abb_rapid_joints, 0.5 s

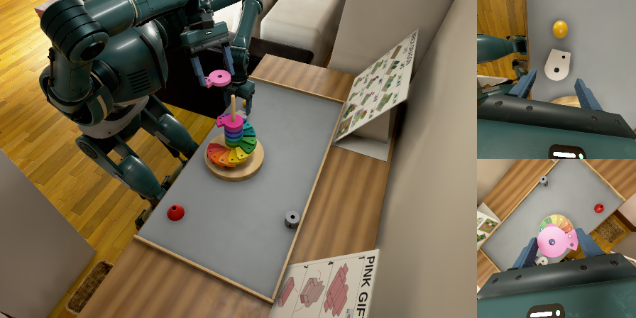R joints 143 11 -101 103 -64 94 115, 371 -25 1079, 40 -25 -88, -52 -85 0, 74. L joints 112 44 -121 129 -86 69 164, 340 162 809, 0 0 -100, 99 -10 0, 76. Torso joints 270. Base. Camera 714 -606 1564, -27 57 -78, 90 43 -1
T_ROB_R: MoveAbsJ [143.4,11.0,-101.3,102.7,-63.7,93.8,114.8], vmax, fine, tool0;
T_ROB_R: g_MoveTo 74.2;
T_ROB_L: MoveAbsJ [112.3,44.2,-120.7,128.6,-86.1,69.0,163.6], vmax, fine, tool0;
T_ROB_L: g_MoveTo 76.0;
Set_torso [269.6];
Set_base [0.0,0.0,0.0];

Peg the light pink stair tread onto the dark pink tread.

T_ROB_R: MoveAbsJ [139.4,9.2,-104.9,99.5,-67.8,91.2,114.7], vmax, fine, tool0;
T_ROB_R: g_MoveTo 64.8;
